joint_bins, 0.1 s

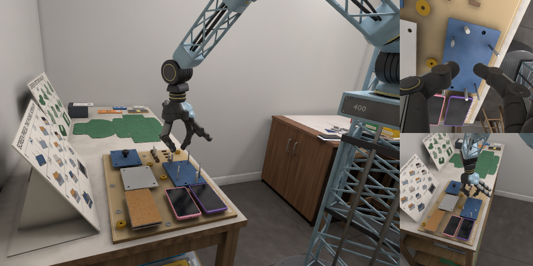R joints 20 59 -33 94 38 43 111, 561 -482 122, -9 0 -100, -100 2 9, 21, tips 0 -23 176, 30 123 159, 0 21 179, -30 124 157. Torso joints 714. Camera 1022 241 472, -58 -75 -32, -81 58 9

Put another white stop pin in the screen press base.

134 133 128 116 124 131 119 36 128 128 128 128 128 128 128 128 128 128 128 128 128
